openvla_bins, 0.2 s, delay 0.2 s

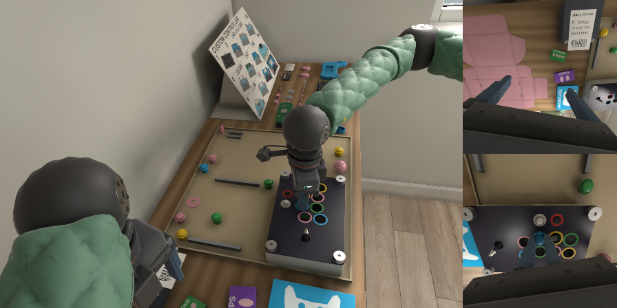R 164 108 730, 11 75 65, 4 -66 75, 18. L -111 203 408, 12 75 65, 52 -60 60, 110. Base. Camera 1447, -11 -75 -65

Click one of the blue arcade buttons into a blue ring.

129 132 132 128 128 128 0 128 128 128 128 128 128 255 128 128 128
